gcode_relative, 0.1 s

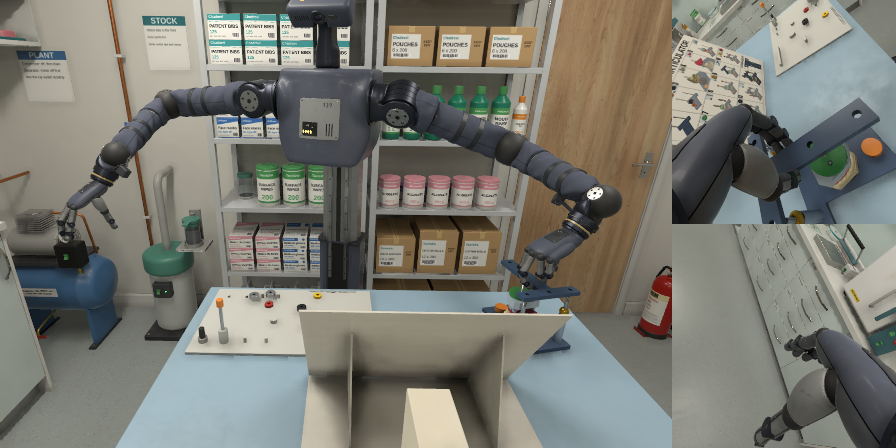R 475 -540 186, 0 0 -100, 91 -42 0, 96, tips 15 -12 123, 21 106 124, 4 106 125, -13 107 122, -28 104 102. L 295 607 158, 0 -1 -100, -51 86 -1, 26, tips 15 -26 124, 23 -67 125, 6 -67 125, -10 -43 56, -22 -42 51. Base. Camera 1217 436 615, -88 -30 -37, -33 94 1

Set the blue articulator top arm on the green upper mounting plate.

T2 G91 G1 X0.1 Y0.4 Z-0.9 A0.0 B0.0 C0.0 S11.6
